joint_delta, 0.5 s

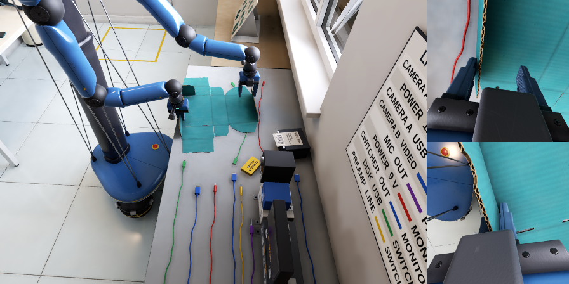R joints -33 1 94 11 -90 -77, 380 33 757, -2 22 -98, 93 36 6, 9. L joints 7 36 53 0 -89 -71, 637 280 805, 1 0 -100, -90 -43 -1, 65. Torso joints 676. Base. Camera 904 -832 1720, -25 61 -75, 92 38 1

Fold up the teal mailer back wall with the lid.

R550499489499510501491 L500505487499501500499 B483502537
